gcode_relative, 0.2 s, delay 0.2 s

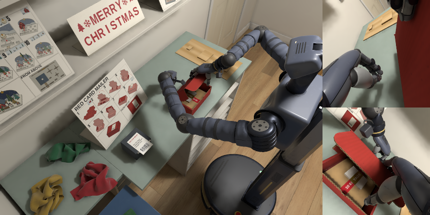R 490 -57 1018, 6 2 -100, 96 27 6, 91, tips 15 3 126, 20 111 122, 4 107 125, -13 102 122, -28 99 104. L 661 -21 919, 6 -17 -98, -34 92 -18, 0, tips 15 -44 124, 24 -52 125, 6 -52 125, -10 -41 61, -22 -41 55. Base. Camera 82 852 2033, 37 -48 -79, -79 -61 0

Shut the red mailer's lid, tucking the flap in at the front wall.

T1 G91 G1 X-0.2 Y0.0 Z-0.4 A0.0 B0.0 C0.0 S78.6
T1 M100 (thumb) -0.2 1.8 0.0
T1 M100 (index) -0.1 -2.3 0.9
T1 M100 (middle) 0.3 -1.1 0.1
T2 G91 G1 X1.5 Y0.0 Z-1.1
